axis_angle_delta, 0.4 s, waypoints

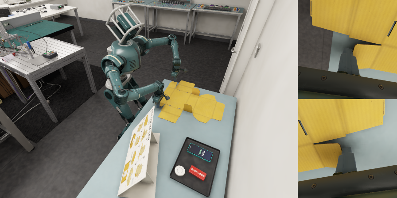R 415 -178 27, 0 0 -100, -1 -100 0, 0. L 416 208 27, 1 1 -100, 0 -100 -1, 0. Base. Camera 781 -1046 926, -35 67 -66, 89 45 -1

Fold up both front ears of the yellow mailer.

right position: 0.0 6.9 3.8; rotation: 0.87 -0.33 0.38 0.4
left position: -0.1 -6.9 3.7; rotation: -0.94 -0.25 -0.22 0.4
base: 0.0 0.0 0.0
